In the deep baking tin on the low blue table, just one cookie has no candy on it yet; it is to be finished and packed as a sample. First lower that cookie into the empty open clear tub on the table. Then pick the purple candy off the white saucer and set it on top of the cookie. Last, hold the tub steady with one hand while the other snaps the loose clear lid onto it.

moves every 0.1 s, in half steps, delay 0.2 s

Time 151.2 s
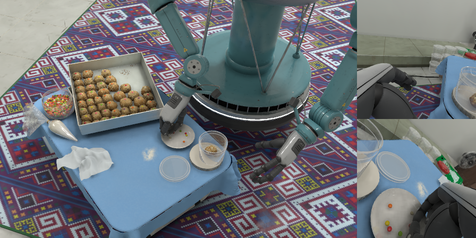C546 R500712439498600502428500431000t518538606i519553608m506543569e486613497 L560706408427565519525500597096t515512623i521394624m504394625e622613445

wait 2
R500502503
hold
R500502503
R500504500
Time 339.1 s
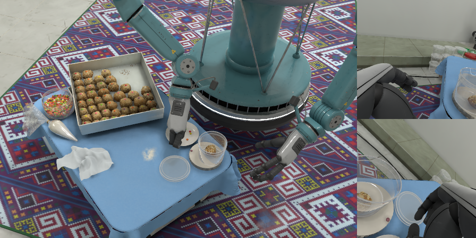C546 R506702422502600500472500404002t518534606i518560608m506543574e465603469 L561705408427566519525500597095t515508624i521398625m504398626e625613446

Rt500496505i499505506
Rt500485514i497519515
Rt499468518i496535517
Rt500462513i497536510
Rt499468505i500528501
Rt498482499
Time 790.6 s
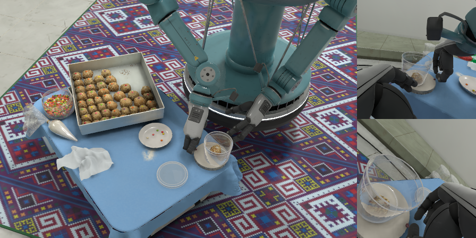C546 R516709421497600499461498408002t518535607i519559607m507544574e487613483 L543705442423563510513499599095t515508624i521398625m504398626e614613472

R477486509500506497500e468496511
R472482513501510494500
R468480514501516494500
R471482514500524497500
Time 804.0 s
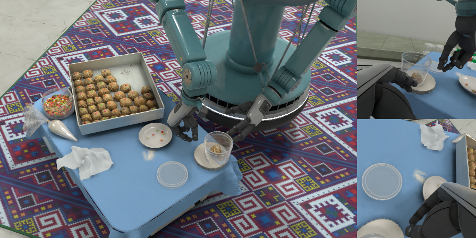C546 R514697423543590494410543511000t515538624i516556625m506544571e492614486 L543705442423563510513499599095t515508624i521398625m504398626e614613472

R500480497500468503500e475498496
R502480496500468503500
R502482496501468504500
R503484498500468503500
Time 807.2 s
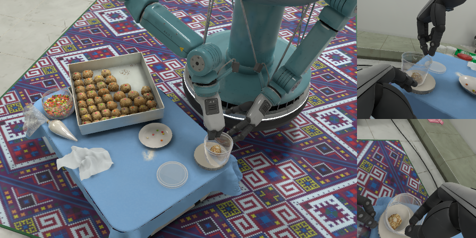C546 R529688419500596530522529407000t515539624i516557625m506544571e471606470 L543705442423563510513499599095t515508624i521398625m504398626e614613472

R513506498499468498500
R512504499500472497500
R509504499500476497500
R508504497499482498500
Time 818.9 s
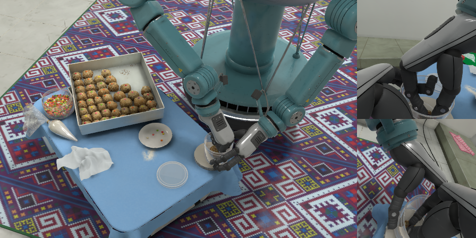C546 R533702418495597524554523419000t515536625i516556625m506544570e478606464 L534704414428565523531500595078t515500624i521407626m504406625e607613446

Lt500489500i500510500m500510500
Rm501501502 Lt500496500i500511500m500511500
Li500498500m500498500
Lt500495501i500498500m500496500
Lt501493501
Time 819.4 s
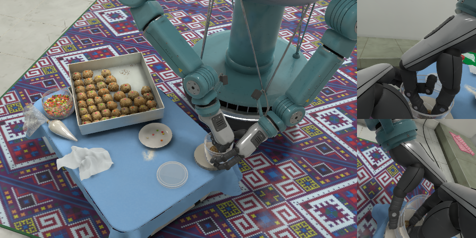C546 R533702419495597524554523419000t515536625i516556625m507544570e478606464 L534704414428565523531500595070t515498624i521413626m504413626e607613446

Lt501492501i500503500m500502500
hold
Lt500493500
Rm499501502
Rt501493501
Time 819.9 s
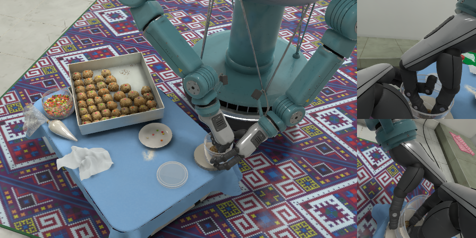C546 R533702418495597524554523419000t515536625i516556625m507544571e478606464 L534704415428565523531500595070t515496625i521411626m504411626e607613446

hold
hold
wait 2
Rt501492501
Rm499502501
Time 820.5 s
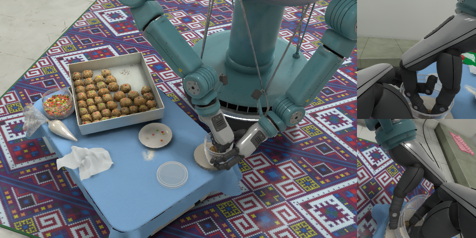C546 R533702418495597524554523419000t515537624i516556625m506543571e478606464 L534704415428565523531500595070t515496625i521411626m504411626e607613446

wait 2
Rt501496501i500501500m500501503
Rm500501504
Rm500501504
Rm500501505
Rm500501505
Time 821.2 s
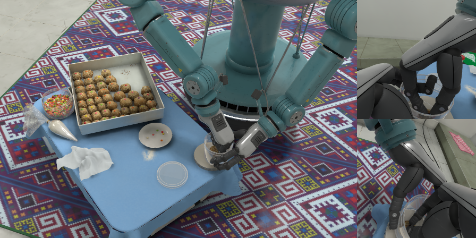C546 R533702418495597524554523419000t515538624i516556625m506543572e478606464 L534704415428565523531500595070t515496625i521411626m504411626e607613446

Rt500494502
Rt500493502
Rm500503503
Rt501493501
Rm500503502 Lt501490500i500505500m500502499
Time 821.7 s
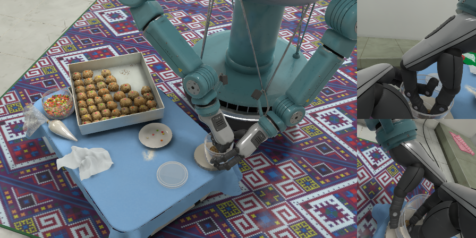C546 R533702418495597524554523419000t515538624i516557625m506543575e478606464 L534704414428565523531500595070t515496625i521411626m504411626e607613446

Rt501492501 L498500501t501488500i500506500m500503499
hold
Rm500503502 Lt501488500
Rt502490502
Rt502489502m500503502
hold
Rt502488503
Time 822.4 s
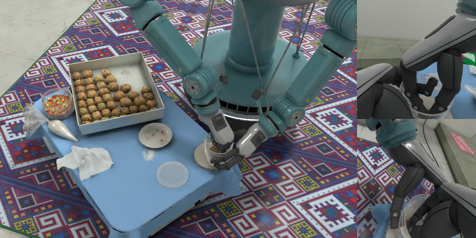C546 R533702419495597524554523419000t515540623i516557625m507544574e478606464 L534704415428565523531500595069t515495625i521411625m504411625e607613446

Rt502487503m499502502
hold
Rt503487502 L500502500
hold
L500500500
Rm500503503
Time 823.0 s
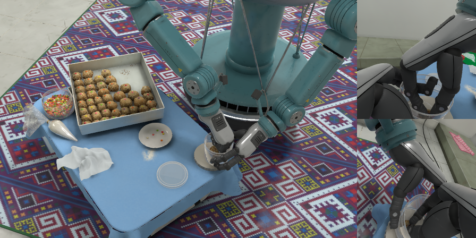C546 R533702418495597524554523419000t515538624i516557625m506543574e478606464 L534704415428565523531501595069t515495625i521411625m504411625e606613445

Rt502487502
Rt502486502
R501500502
hold
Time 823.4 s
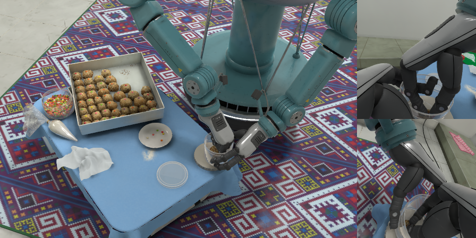C546 R533702418495597524554523419000t515539624i516557625m506543574e478606464 L534704415428565523531500595069t515495625i521411625m504411625e607613446

Rt502485503
R502498499t502484503
hold
Rm499504504
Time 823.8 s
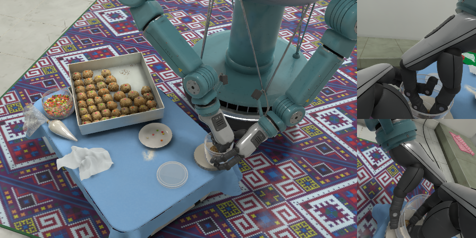C546 R533702419495597524554523419000t515538624i516557625m506543574e478606464 L534704415428565523531501595069t515495625i522411625m504411625e607613446

R501500502t502485502
Rt501485502
hold
Rm500504504
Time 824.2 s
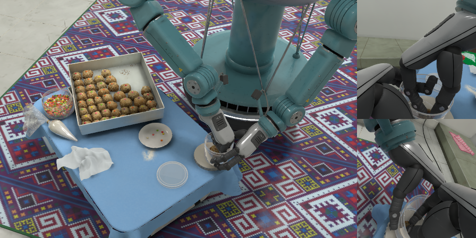C546 R533701418495597524554523419000t516538624i516557625m506543574e478606464 L534704415428565523531501595069t516495625i521411625m504412625e607613446

Rt500484502 Lt499488499i499506500m501503500
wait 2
R498500501t500484502m500504504
R498498501
Lt498488500
Rt500483503
R499498498t499482503
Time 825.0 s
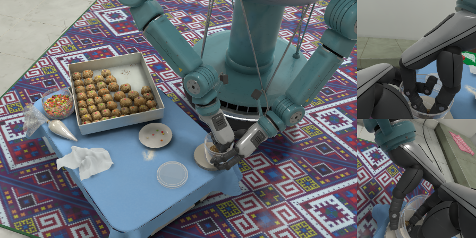C546 R533701419495597524554523419000t516538624i516557625m506544574e477606464 L534704415428565523531501595069t516495624i521411625m504412625e607613446

hold
hold
Rt500483502
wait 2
R500498500498500501500t500482502
R500498500498502501500
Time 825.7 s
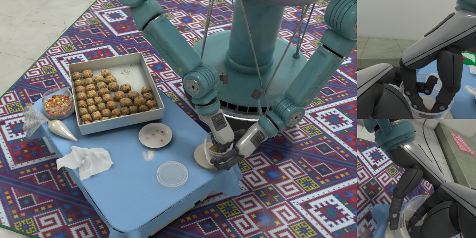C546 R533701418495597524554523419000t515537624i516557625m506544574e477606464 L534704415428565523531501595069t516495624i521411625m504412625e607613446

R500498503500504500500m500504504
hold
R498502501500504500500t501484502
R498502501
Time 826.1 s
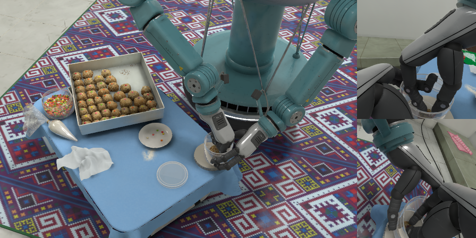C546 R533700418495597523552523418000t514535625i516557625m506544574e477607465 L534704415428565523531500595068t515495624i521411625m504412625e607613446

Rt502485502
R498502501503502500500
hold
Rt502486502
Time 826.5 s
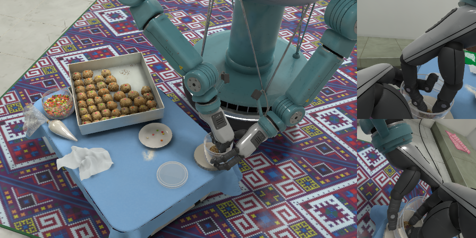C546 R533700418496597523551522417000t514535625i516557625m507544574e477607466 L534704415428565523531500595068t514495624i521411625m504411625e607613446

Rm499503504
Rt503486502
Rt503487502
R500502503500500500500
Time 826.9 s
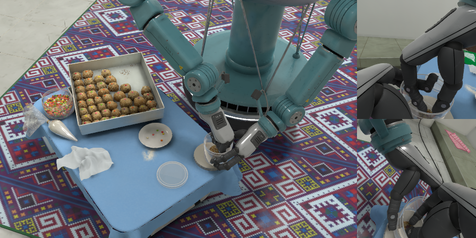C546 R533700418496597524550523417000t514535625i516557625m506543575e477607466 L534704415428565523531500595069t514495624i521411625m504411625e607613446

hold
hold
Rt502497502i500499501m500502502
Rt501504501i500497501m500501500
Rt500506500i500496500m500500499
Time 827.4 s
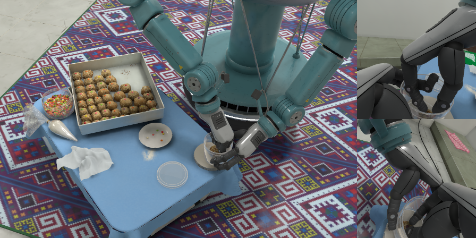C546 R533700418496597523550522416000t515535625i516557625m506543575e477607466 L534704415428565523531500595069t514495624i521411625m504411625e607613446

Rt500505499i500495500 Lt502489500i500506500
Rt501514495i502488496m500499498
Rt503525489i505477489m500500497
Rt503529487i505473486m500500497
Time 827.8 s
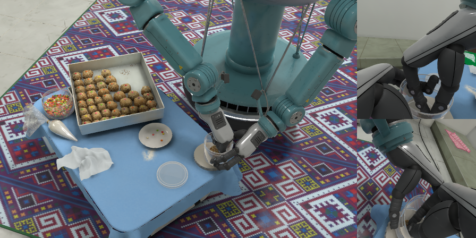C546 R533701419496597524550523417000t515540625i516553626m506544574e477607466 L534704414428565523531501595068t513494624i521411625m504411625e607613446

Rt503520491i504482491m500500497
Rt502511495i502491496m500500497
Rt502502499i501499500m500500497
Rt501501499i501499500m500500497
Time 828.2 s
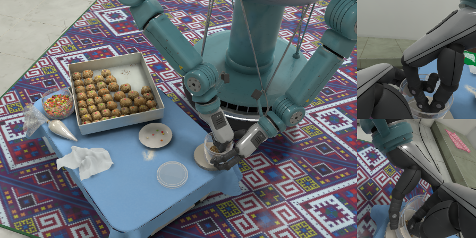C546 R533701419496597524550523417000t514543624i517552625m506544571e477607466 L534704415428565523531501595068t514494624i521411625m504411625e607613446

Rt501501499m500500497
hold
Rm500500499
R500498500m500500501
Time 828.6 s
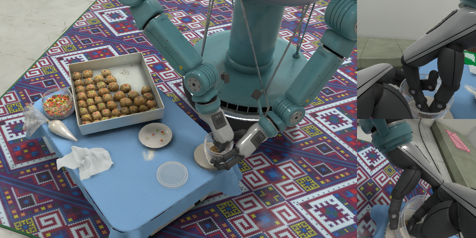C546 R533701419496597524550523417000t514541624i517553626m506544567e477607466 L534704415428565523531500595068t514494624i521411625m504411625e607613446

hold
R500496500i500498499
R500494500
R500492500 Lt502490500m499503500
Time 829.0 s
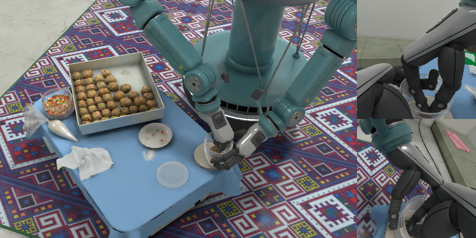C546 R533700419496597524550523417000t515541623i517553626m506544568e477607466 L534704415428565523531500595068t514494624i521411625m504411625e607613446

R500492497
R500488497
R502486499e491494494
R500484500
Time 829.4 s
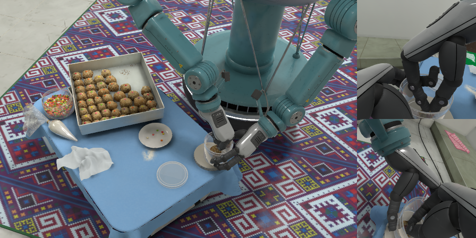C546 R533698418496597524550522417000t515541623i517553625m506544568e476607466 L534704415428565523531500595068t515494624i521411625m503412625e607613446

R502482499
R502482499
R502480499
R502480499
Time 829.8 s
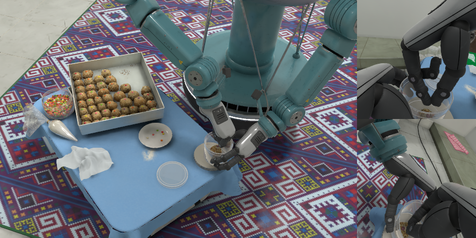C546 R533694418496597524550522417000t515541623i517553625m506544568e473605465 L534704415428565523531500595068t515494624i521411625m503412625e606613446

R499482498
R500484497
R500488500
R500492500
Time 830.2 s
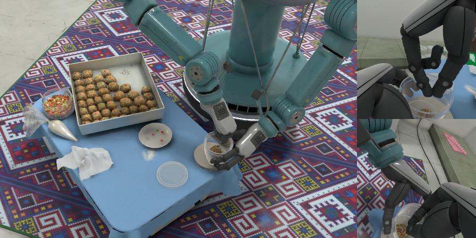C546 R533691418496597524550523417000t515541623i517553625m506544568e471605466 L534704415428565523531500595068t515494624i521411625m503412625e606613446

R500496500t500503499
Lt500490500
hold
Rt501503499i500497499
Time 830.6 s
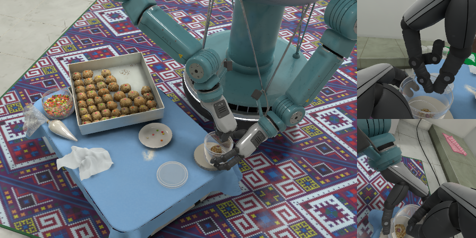C546 R533689418496597524550523417000t514541623i517553625m506544568e471605466 L534704415428565523531500595068t515494624i521411625m503412625e606613446

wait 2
R499498498 L500500500502500499500
R500496497 Lt499491500m501502500
R499496496 L498500501503500498500
R499496496 L497500500502500496500t500492500i500505500
R498496494 L499498498502500496500
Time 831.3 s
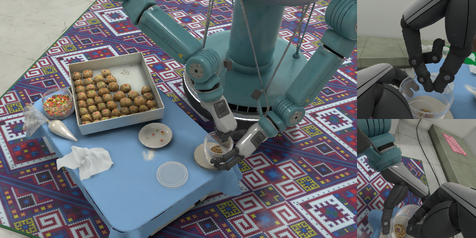C546 R533689417496597524550523417000t514541623i517553625m506544568e471604465 L534704415428565524531499595068t514494624i521411625m504412625e607613446

R498496497 L500498500503500498500
R498496497 L500500500503500498500
R499496496 L499500498
L499500498502500499500
